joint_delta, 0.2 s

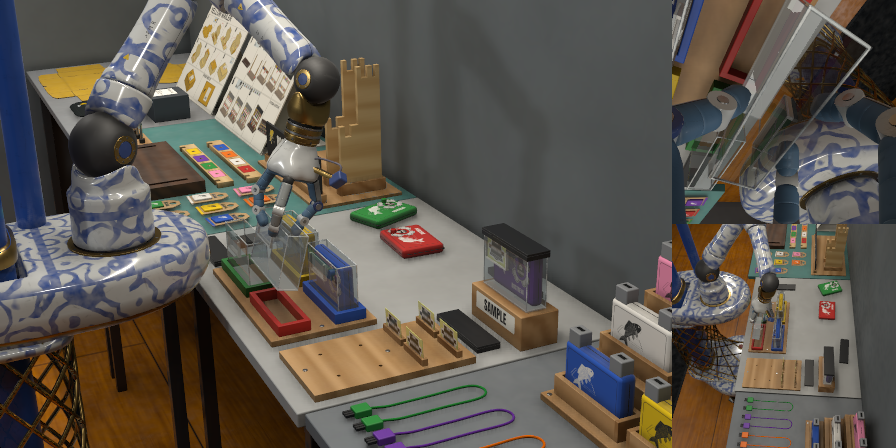R joints -32 38 -77 123 29 67 116, 304 -163 175, -30 6 -95, -95 -3 30, 43, tips 0 -33 146, 22 16 144, -23 16 144. Torso joints 548. Base. Camera -210 -1692 780, 35 87 -35, 92 -39 -4

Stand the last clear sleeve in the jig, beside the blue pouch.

R531529542520533459490485t500511497i496493498m505494498 B500500500
